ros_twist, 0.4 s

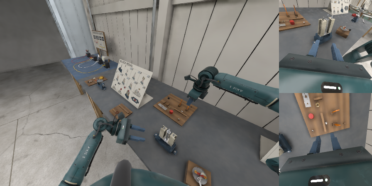R 494 -387 154, 20 -6 -98, 55 -82 16, 33. L 359 -62 94, -17 -93 -34, -98 19 -2, 40. Base. Camera 115 -12 547, 79 -11 -60, -14 -99 0

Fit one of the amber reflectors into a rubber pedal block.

right_twist: {linear: {x: 0.111, y: -0.119, z: -0.050}, angular: {x: 0.12, y: 0.44, z: 0.01}}
right_gripper: {position: 0.033}
left_twist: {linear: {x: 0.000, y: 0.000, z: 0.000}, angular: {x: 0.00, y: 0.00, z: 0.00}}
left_gripper: {position: 0.040}
cmd_vel: {linear: {x: 0.000, y: 0.000}, angular: {z: 0.000}}
